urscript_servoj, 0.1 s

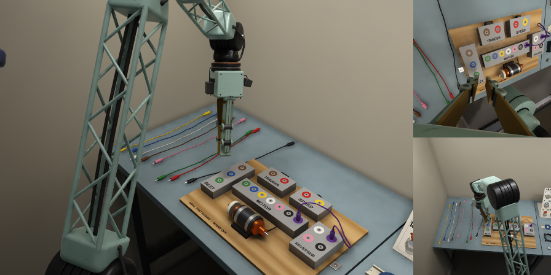R joints 63 28 104 -6 68 55, 271 -557 159, -25 27 -93, -86 38 34, 24. Torso joints 28. Camera -551 133 897, 67 -51 -55, -62 -78 -4
servoj([1.1061, 0.4900, 1.8189, -0.1093, 1.1931, 0.9656])
rq_move(221)
set_torso([0.028])

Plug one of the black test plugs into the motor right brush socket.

servoj([1.1754, 0.5962, 1.7194, 0.1330, 1.2984, 0.6286])
